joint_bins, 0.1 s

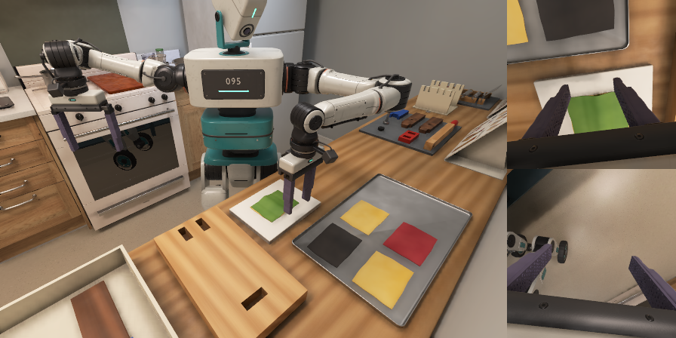R joints 15 105 2 120 111 -97 30, 316 -409 197, 0 0 -100, 0 -100 0, 128. L joints 93 47 -93 110 -88 88 -73, 430 195 76, -1 -1 -100, 69 -72 0, 71. Torso joints 326. Base. Camera 1004 86 565, -84 -2 -55, -2 100 -1

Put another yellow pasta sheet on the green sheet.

128 128 128 128 128 128 128 255 127 130 129 114 128 129 112 142 128 128 128 128
